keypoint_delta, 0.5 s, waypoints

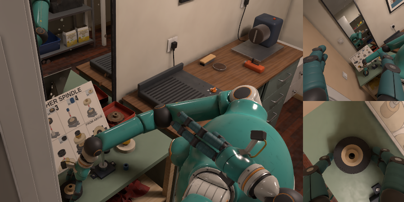R -255 1064 840, -40 91 -9, -24 -1 97, 93, tips 0 -57 145, 12 54 147, -12 52 146. L 134 469 540, -53 1 85, 68 61 41, 126, tips 0 75 145, 12 -74 147, -12 -74 147. Base. Camera 1085, 4 59 81, 100 -6 0

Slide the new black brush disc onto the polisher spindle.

R500502500498500508502500492t500502500i500496500m500493501 B500500500
